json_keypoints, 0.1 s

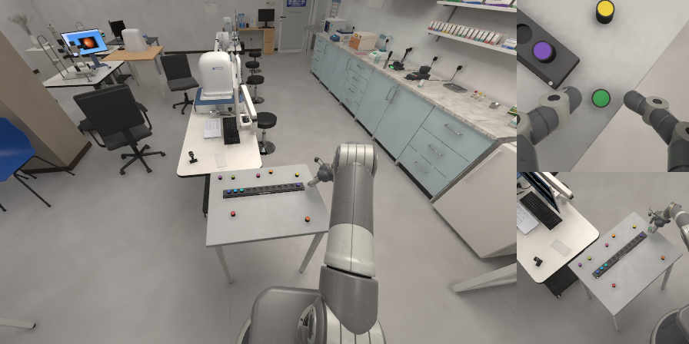R 797 -110 56, 34 32 -88, 74 -67 4, 44, tips 0 -35 176, 30 124 157, 0 33 178, -30 124 157. Camera 21 163 898, 70 5 -72, 8 -100 0
{"arm": {"points": [756.9, -148.7, 161.7, 773.6, -88.8, 54.3, 821.1, -131.3, 56.9], "thumb": [0.0, -34.6, 175.9], "index": [30.3, 124.2, 157.0], "middle": [0.0, 32.5, 178.3], "ring": [-30.3, 124.3, 157.0]}}

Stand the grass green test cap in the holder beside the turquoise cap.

{"arm": {"points": [756.2, -148.4, 161.0, 773.3, -88.9, 53.4, 820.9, -131.7, 56.4], "thumb": [0.0, -34.4, 175.9], "index": [30.3, 123.7, 157.3], "middle": [0.0, 32.6, 178.2], "ring": [-30.3, 123.7, 157.3]}}
